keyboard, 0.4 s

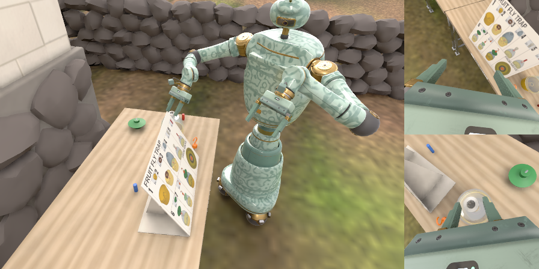R -123 669 1042, -41 79 -45, -73 1 69, 50. L 238 492 693, -52 74 -43, -64 -1 77, 110. Base. Camera 1631, 3 62 79, 100 -5 0

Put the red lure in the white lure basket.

R> d10 r6 w38 e8 l1 x4
